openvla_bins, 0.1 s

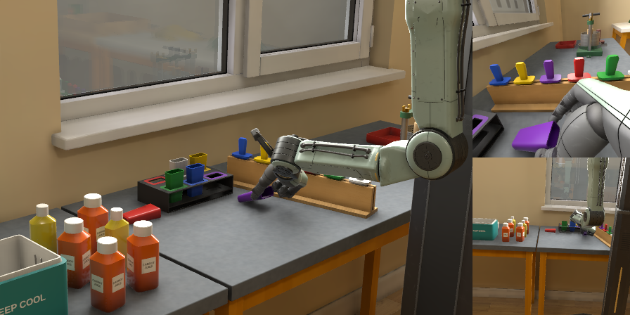R 74 84 1987, -51 56 65, 69 -19 70, 28, tips 19 22 148, 20 85 150, 8 52 88, -13 48 78. Base. Camera 702, 3 -96 -29

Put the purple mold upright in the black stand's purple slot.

126 115 127 128 128 128 56 128 128 128 128 128 128 128 128 128 128 128 128 128 128 128
